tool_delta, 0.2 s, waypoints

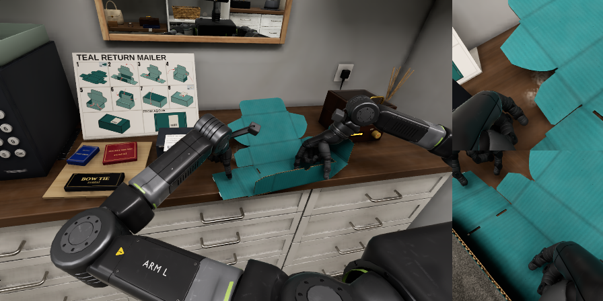R 290 453 552, -8 88 -47, -65 31 69, 56, tips 14 -2 124, 15 96 125, 7 43 75, -10 40 66, -22 39 60. L 31 462 564, 24 97 2, 14 -1 -99, 41, tips 15 -8 124, 15 -84 123, 6 -43 74, -10 -40 65, -21 -39 59. Base. Camera 485, 3 58 82, 100 -6 0

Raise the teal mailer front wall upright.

R495502510503500501503t500502500i497510497m500500500r500500499l500500500 L497493511501500498499t500499493i500500493m500499500r499500501l500500500 B500500500
